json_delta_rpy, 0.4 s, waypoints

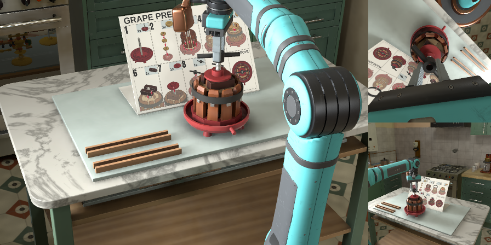R 507 -153 225, 0 0 -100, -62 79 0, 30. Camera -651 797 914, 69 -50 -52, -58 -81 1

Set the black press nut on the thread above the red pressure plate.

{"arm": {"position": {"x": 0.0, "y": -0.7, "z": -5.9}, "grip": 0.18}}
